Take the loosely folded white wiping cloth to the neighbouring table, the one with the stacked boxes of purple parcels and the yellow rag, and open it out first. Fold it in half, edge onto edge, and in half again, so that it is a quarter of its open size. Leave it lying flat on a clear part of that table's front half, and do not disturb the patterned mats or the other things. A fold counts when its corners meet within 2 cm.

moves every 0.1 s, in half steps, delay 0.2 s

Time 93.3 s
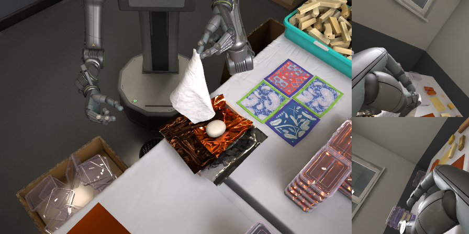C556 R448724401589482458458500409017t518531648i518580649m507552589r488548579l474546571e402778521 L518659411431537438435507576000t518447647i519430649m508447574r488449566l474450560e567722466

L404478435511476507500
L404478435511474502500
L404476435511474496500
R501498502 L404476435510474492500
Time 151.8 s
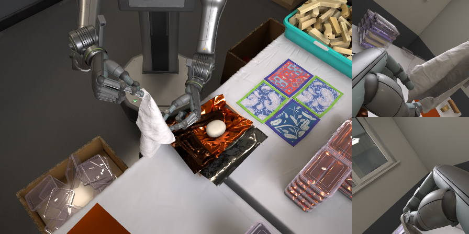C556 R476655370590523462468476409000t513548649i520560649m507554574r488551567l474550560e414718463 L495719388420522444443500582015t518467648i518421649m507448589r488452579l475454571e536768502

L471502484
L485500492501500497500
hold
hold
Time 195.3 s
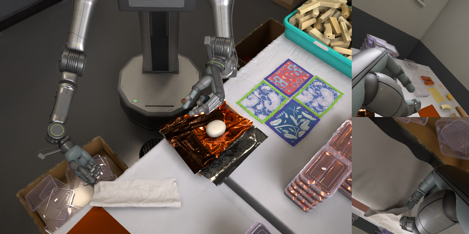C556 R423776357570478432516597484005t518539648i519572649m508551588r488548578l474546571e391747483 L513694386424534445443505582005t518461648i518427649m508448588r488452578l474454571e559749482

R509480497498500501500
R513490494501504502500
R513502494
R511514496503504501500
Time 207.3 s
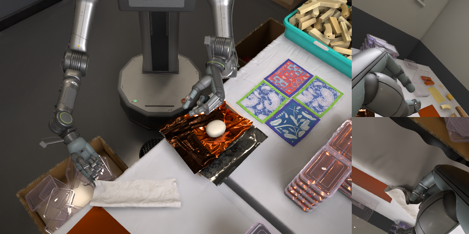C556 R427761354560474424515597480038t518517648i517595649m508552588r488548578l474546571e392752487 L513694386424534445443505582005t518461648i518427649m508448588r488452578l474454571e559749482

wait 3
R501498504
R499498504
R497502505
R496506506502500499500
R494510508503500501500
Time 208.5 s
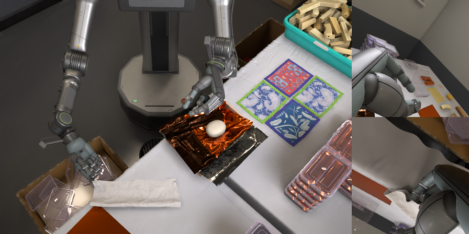C556 R425763355560476424515597481038t518517648i517595649m508552588r488548578l474546571e392752488 L513694386424534445443505582005t518461648i518427649m508448588r488452578l474454571e559749482

R503520501
R503520501505502503500
R501516502
R501508502
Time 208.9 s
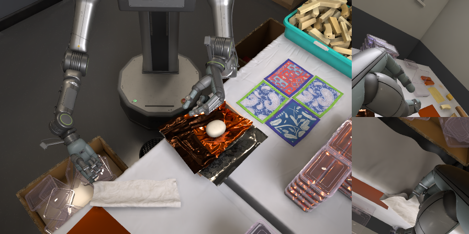C556 R426766355560478423514598483038t518517648i517595649m508552588r488548578l474546571e392752488 L513694386424534445443505582005t518461648i518427649m508448588r488452578l474454571e559749482

hold
hold
hold
R502504499503500503500
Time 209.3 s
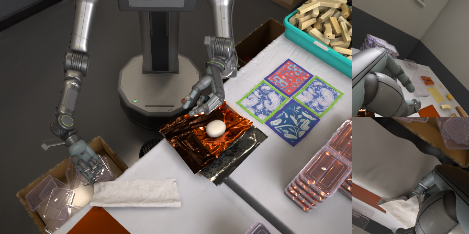C556 R426768355560479422513598484038t518517648i517595649m508552588r488548578l474546571e393752488 L513694386424534445443505582005t518461648i518427649m508448588r488452578l474454571e559749482

R503510497509500508500
R505516496512500511500
R506516498515500512500
R504512501517500513500
R504506499520498514500
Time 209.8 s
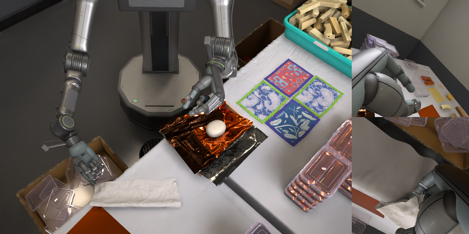C556 R426771354560487421508599489038t518517648i517595649m508552588r488548578l474546571e394751486 L513694386424534445443505582005t518461648i518427649m508448588r488452578l474454571e559749482

R505500496523498518500
R506496494525498519500
R508492493526498521500
R508492493528498520500
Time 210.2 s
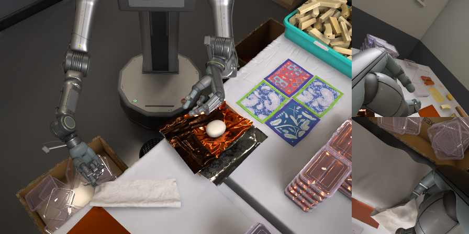C556 R427773354562501421499600501038t518517648i517595649m508552588r488548578l474546571e396746482 L513694386424534445443505582005t518461648i518427649m508448588r488452578l474454571e559749482

R509490490528500520500
R509492490529500522500
R510492492529502522500
R510494492527502525500
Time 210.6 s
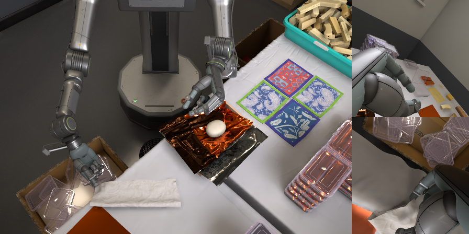C556 R428773352561518423489598514038t518517648i517595649m508552588r488548578l474546571e398740477 L513694386424534445443505582005t518461648i518427649m508448588r488452578l474454571e559749482

R511494494525504523500
R509494495523504524500
R508494497517504518500
hold
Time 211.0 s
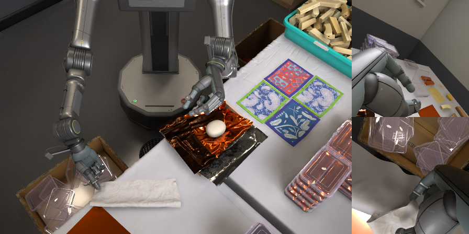C556 R429774350557536426477593528038t518517648i517595649m508552588r488548578l474546571e404730469 L513694386424534445443505582005t518461648i518427649m508448588r488452578l474454571e559749482

hold
hold
hold
hold
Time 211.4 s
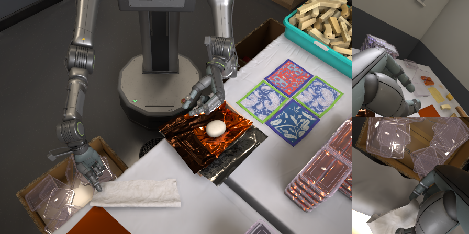C556 R430774350554544428472590534038t518517648i517595649m508551588r488548578l474546571e408723465 L513694386424534445443505582005t518461648i518427649m508448588r488452578l474454571e559749482

hold
R500498506
R498498507
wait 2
R499496504
hold
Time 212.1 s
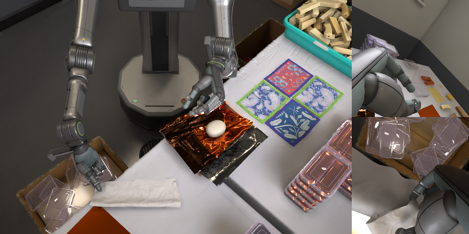C556 R430774350553544428472590534038t518517648i517595649m508551588r488548578l474546571e408723466 L513694386424534445443505582005t518461648i518427649m508448588r488452578l474454571e559749482

hold
R501492504
R503488503
R503484503
R501482504
R499482504
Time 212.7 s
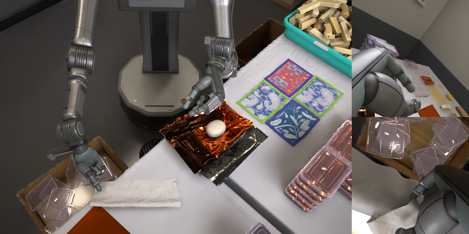C556 R430773350553544428472590534038t518517648i517595649m508551588r488548578l474546571e408723465 L513694386424534445443505582005t518461648i518427649m508448588r488452578l474454571e559749482

R499484504
R499488504
hold
hold
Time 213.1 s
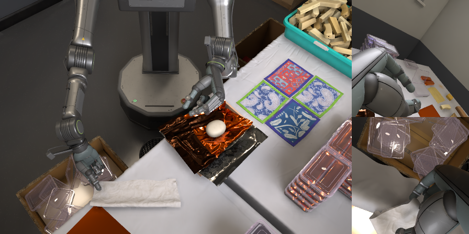C556 R430771350553544428472590534038t518517648i517595649m508551588r488548578l474546571e408723465 L513694386424534445443505582005t518461648i518427649m508448588r488452578l474454571e559749482

hold
R498492507496498493500
R496488508491496486500
R493490511485496482500
R491490511481498481500
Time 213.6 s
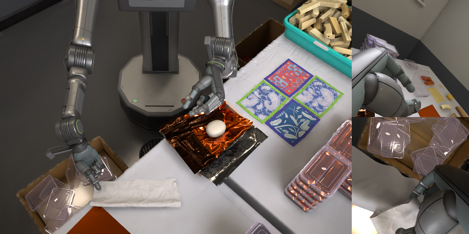C556 R430770350554542428473591533038t518517648i517595649m508551588r488548578l474546571e406725466 L513694386424534445443505582005t518461648i518427649m508448588r488452578l474454571e559749482

R490496514477498480500
R492496513475500481500
R492498513474500479500
R494498513474500479500
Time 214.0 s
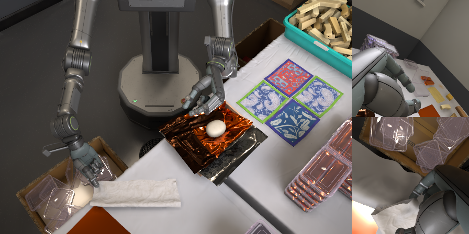C556 R429769351559531425481595525038t518517648i517595649m508551588r488548578l474546571e402731470 L513694386424534445443505582005t518461648i518427649m508448588r488452578l474454571e559749482

R494500513474500479500
R494500513475500481500
R494500513475500481500
R494502513475502481500
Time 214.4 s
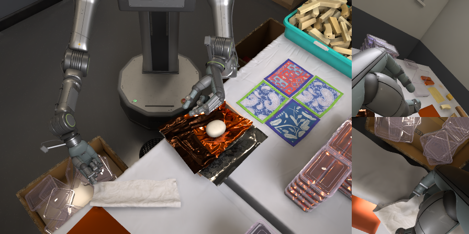C556 R428768353561514422492599511038t518517648i517595649m508551588r488548578l474546571e397741477 L513694386424534445443505582005t518461648i518427649m508448588r488452578l474454571e559749482

R493502511475502483500
R493502511476504485500
R494500508482502489500
R498498507489502493500
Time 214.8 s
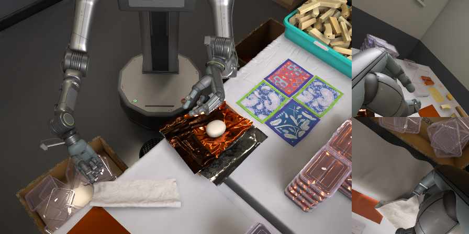C556 R427768354561496421503600498038t518517648i517595649m508551588r488548578l474546571e394748483 L513694386424534445443505582005t518461648i518427649m508448588r488452578l474454571e559749482

hold
hold
hold
hold
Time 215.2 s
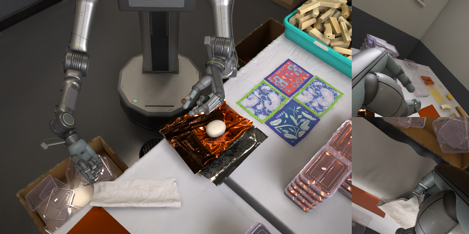C556 R426768355560487421508599490038t518517648i517595649m508551588r488548578l474546571e394751486 L513694386424534445443505582005t518461648i518427649m508448588r488452578l474454571e559749482

hold
R503498501
R502498499
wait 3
R502496499t500502500i500498500
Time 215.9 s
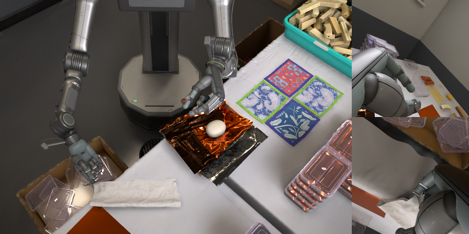C556 R426768355560487421508599490038t518517648i517595649m508551588r488548578l474546571e394751486 L513694386424534445443505582005t518461648i518427649m508448588r488452578l474454571e559749482

R503496497t500505500i500495500
hold
Rt500505500i500495500
R503494501t500504500i500495500
R503496503t500504500i500495500
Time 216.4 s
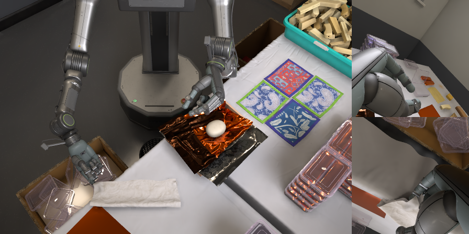C556 R426768354560487421508599490033t518521648i517592649m508551588r488548578l474546571e394750485 L513694386424534445443505582005t518461648i518427649m508448588r488452578l474454571e559749482

Rt500504500i500495500
Rt500505500i500495500
Rt500505500i500495500
R501498504t500505500i500495500
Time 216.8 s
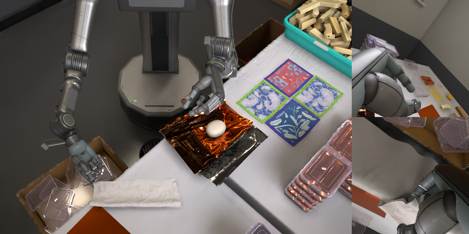C556 R426768354560487421508599490026t518525648i518587649m508551588r488548578l474546571e394750485 L513694386424534445443505582005t518461648i518427649m508448588r488452578l474454571e559749482

Rt500505500i500494500
Rt500505500i500494500
Rt500505500i500494500
R501498502t500505500i500494500
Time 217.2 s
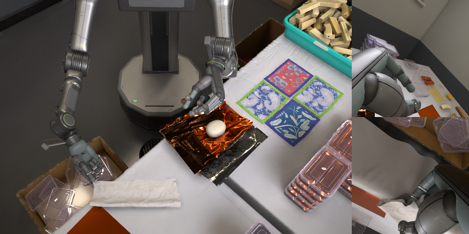C556 R426768354560487421508599490016t518532648i518580649m508551588r488548578l474546571e394750486 L513694386424534445443505582005t518461648i518427649m508448588r488452578l474454571e559749482

Rt500505500i501494500
R502500499t500505500i501494500
Rt500505500i501494500
Rt500506500i501494500
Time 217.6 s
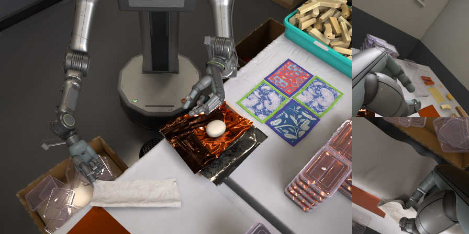C556 R426768354560487421508599490008t518537648i518574650m508551588r488548578l474546571e394750486 L513694386424534445443505582005t518461648i518427649m508448588r488452578l474454571e559749482

R503500501t500506500i501494500
R503500501t500506500i501494500
R504500499t500506500i500494500
Rt500506500i501494499
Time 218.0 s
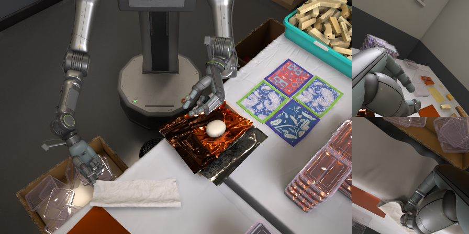C556 R427769354560487421508599490000t518545649i520566650m508551588r488548578l474546571e395750485 L513694386424534445443505582005t518461648i518427649m508448588r488452578l474454571e559749482

Rt500507499i501493498
Rt500506498i501495498
R501498502t500512496i501489497m500500498r500500498l501500498
Rt501518494i502484494m500500496r500500496l501500497
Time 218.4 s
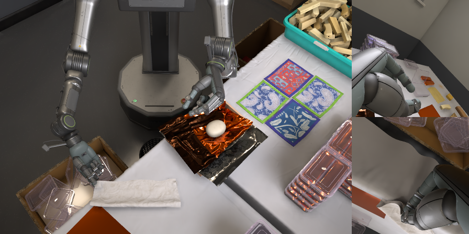C556 R427769353560487421508599490000t518547650i520563650m508551588r488548578l474546571e395750485 L513694386424534445443505582005t518461648i518427649m508448588r488452578l474454571e559749482

Rt502520494i503483494
Rt502519494m500500496r500500496l501500497
Rm500500496r500500497l501501497
Rm500500496r500500497l501501497
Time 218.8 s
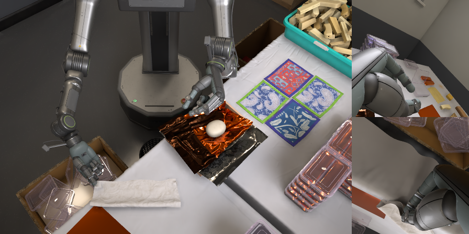C556 R427769353560487421508599490000t518548649i521563650m508551584r488548575l475547568e395750485 L513694386424534445443505582005t518461648i518427649m508448588r488452578l474454571e559749482

Rm500500496r500501497l500500497
Rm500500496r500501497l500500497
Rm500500496r500501497
Rm500501497r499501497l500501497
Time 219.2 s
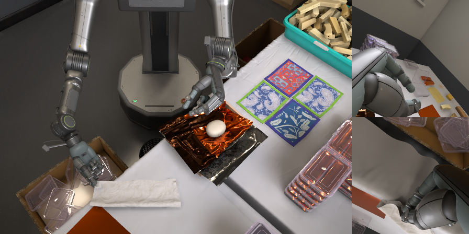C556 R427769353560487421508599490000t518548649i522562650m508552579r489548571l475547565e395750485 L513694386424534445443505582005t518461648i518427649m508448588r488452578l474454571e559749482

R504490501497498503500m500501498
R507476496494496508500m500502498r499501498
R513460494491494516500r500502499l500501499
R515452493490494520500r500502499
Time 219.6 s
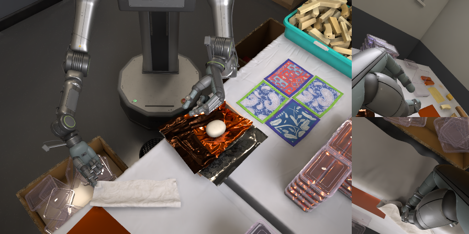C556 R427769353560487421507599489000t518548649i522562650m508553576r488549568l474548561e395749484 L513694386424534445443505582005t518461648i518427649m508448588r488452578l474454571e559749482

R515450495487494523500l500501499
R516448497485494524500
R516446497485492524500
R518444498484492527500
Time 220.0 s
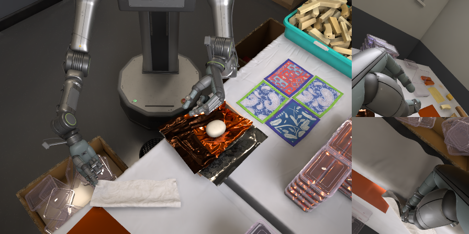C556 R429763352564489424498599484000t517548649i522562650m508554574r488551567l474549561e396748483 L513694386424534445443505582005t518461648i518427649m508448588r488452578l474454571e559749482

R518444498484492527500
R521444499482492529500
R516452499485494524500
R511468501
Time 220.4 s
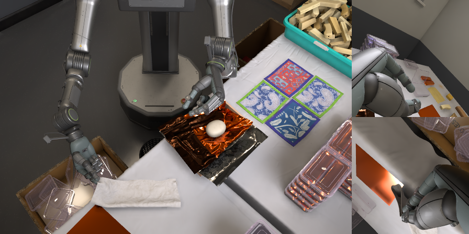C556 R432755351568492427485596475000t517548649i522562650m508554574r488551567l474549560e397747482 L513694386424534445443505582005t518461648i518427649m508448588r488452578l474454571e559749482

R504482501
hold
hold
hold
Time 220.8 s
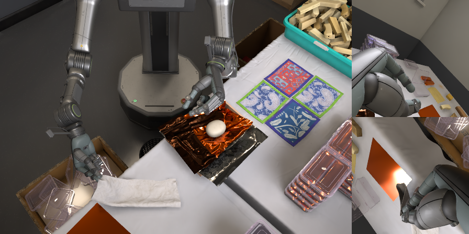C556 R434749351571495430476592469000t517548649i522562650m508554574r488551567l474549560e398747481 L513694386424534445443505582005t518461648i518427649m508448588r488452578l474454571e559749482

R509476503489496510500 L499496503498502501500t500502500i500498500
R520458502480492522500 L499492503t499506500i499495500
R527442504472488530500 L499490503499504503500t499509500i499492500
R530438507471486533500 L501488502t500510500i500490500
R531438511471486533500 L501488502501504502500i500492500
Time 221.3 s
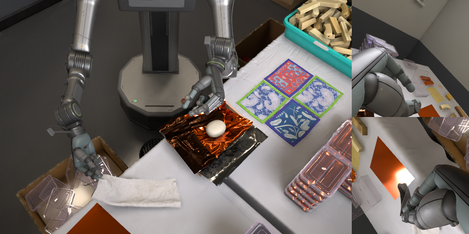C556 R436745351573495432471588462000t517548649i522562650m508554574r488551567l474549560e399747481 L512694386423534445444505582010t518464648i518425649m508448589r488452578l474454571e559749482

R531438511471486533500 L499486503501504502500
R531438511472486530500 L499486503501504502500t500502500
R529436511472486530500 L498486501499504503500
R530434515472486530500 L498488501499504503500
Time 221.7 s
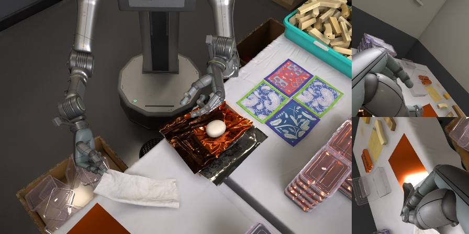C556 R440737352578498438460576448000t516549649i522561650m508554574r488551567l474549560e401747481 L512693386422533447445504584022t518472648i518416649m508448589r488452578l474454571e560748481

R531432517472486529500 L498486501501504502500
R532426521471486527500 L501486502501504502500
R534420525471484527500 L501484502501504502500
R537412528470484525500 L499486503501504504500
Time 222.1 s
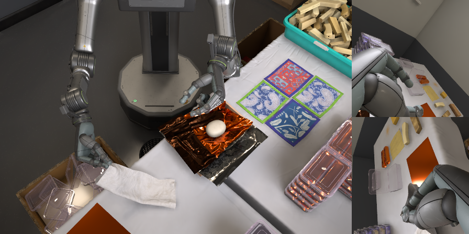C556 R446726355583503445453557433000t516549649i522561650m508554574r488551567l474549560e403746480 L512691385420532449447504585023t518473648i518416649m508448589r488452578l474454571e562746479

R538408531472482522500 L498484501499504504500
R538406531471482520500 L496484501
R537406534472482518500 L497484503499504503500
R535406535474484517500 L497484503501504502500
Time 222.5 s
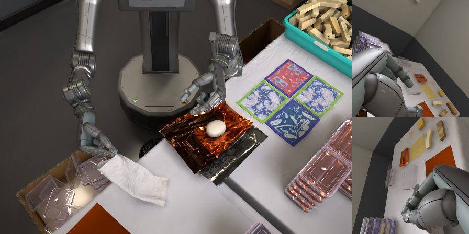C556 R452712359587507452453539421000t515549649i522561650m508554574r488551567l474549560e404744478 L512688385418530451449502586023t518473648i518416649m508448589r488452578l474454571e563744479

R534408537475484515500 L499484503501504502500
R532410538477484512500 L498482501499504503500
R529414541479484511500 L498482501499504504500
R525416542480484509500 L498484501499506504500
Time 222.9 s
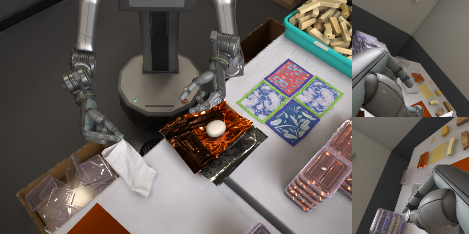C556 R457699364590509458457524413000t515549649i522561650m508554574r488551567l474549560e404742477 L511686385417530452451502587023t518473648i518415649m508448589r488452578l474454571e564743478

R524418545480484509500 L497484503
R524418545481484506500 L497484503499504503500
R524420547481484506500 L499482503499504503500
R524422545483484506500 L498484501
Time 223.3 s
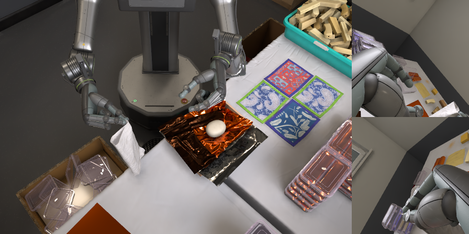C556 R462686371593510465464511408000t515549649i522561650m508554574r488551567l474549560e404738474 L511684385415528455453501588023t518473648i518415649m508448589r488452578l474454571e566741477

R521424544485486505500 L498484501501504502500
R515444533489488504500
hold
R503488509
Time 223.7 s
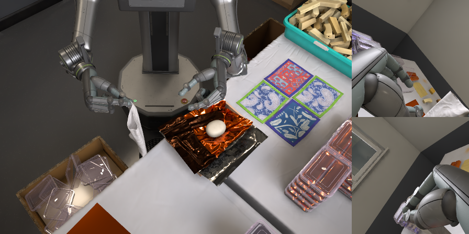C556 R466674378595510471471501404000t514550649i522561650m508554574r488551567l474549560e403734472 L510682385414527456455501589023t518473648i518415649m508448589r488452578l474454571e567739476

L499496503
hold
hold
hold
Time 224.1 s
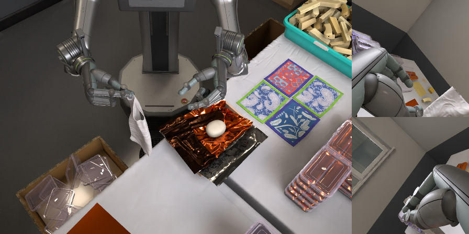C556 R467670380596510474474498403000t514550648i522561650m508554574r488551567l474549560e402732471 L510681385414526457455500589023t518473648i518415649m508448589r488452578l474454571e567739475

hold
R499498503 L497498503
hold
hold
